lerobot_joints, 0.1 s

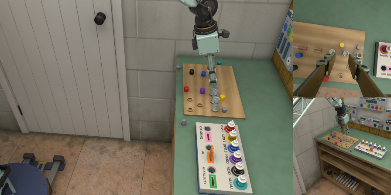R joints -19 63 64 -8 39 23, 1066 317 130, 25 -1 -97, 1 -100 1, 44. Torso joints 221. Camera 887 -667 821, -9 76 -64, 99 11 0
{"j1.pos": -18.5, "j2.pos": 63.0, "j3.pos": 64.0, "j4.pos": -7.8, "j5.pos": 39.3, "j6.pos": 23.4, "grip.pos": 25, "t1.pos": 221.1}

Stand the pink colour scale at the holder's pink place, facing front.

{"j1.pos": -21.2, "j2.pos": 65.0, "j3.pos": 59.4, "j4.pos": -7.9, "j5.pos": 41.7, "j6.pos": 25.8, "grip.pos": 25, "t1.pos": 221.1}
